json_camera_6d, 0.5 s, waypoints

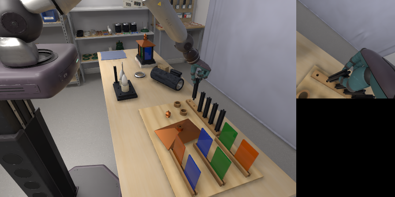R 253 -91 839, 0 83 56, 94 -19 28, 4, tips 15 33 124, 16 59 125, 7 44 63, -10 41 57, -21 42 52. Base. Camera 578, 1 -83 -56
{"arm": {"position": [0.253, -0.091, 0.839], "rotation": [-0.341, -0.530, 0.776, 0.940, -0.191, 0.282], "gripper": 0.004, "thumb": [0.015, 0.033, 0.124], "index": [0.016, 0.059, 0.125], "middle": [0.007, 0.044, 0.063], "ring": [-0.010, 0.041, 0.057], "little": [-0.021, 0.042, 0.052]}, "base": [0.000, 0.000, 0.000]}

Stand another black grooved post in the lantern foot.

{"arm": {"position": [0.162, -0.188, 0.867], "rotation": [-0.664, -0.424, 0.616, 0.748, -0.369, 0.552], "gripper": 0.000, "thumb": [0.016, 0.042, 0.121], "index": [0.017, 0.052, 0.123], "middle": [0.007, 0.045, 0.062], "ring": [-0.010, 0.043, 0.056], "little": [-0.021, 0.041, 0.051]}, "base": [0.000, 0.000, 0.000]}
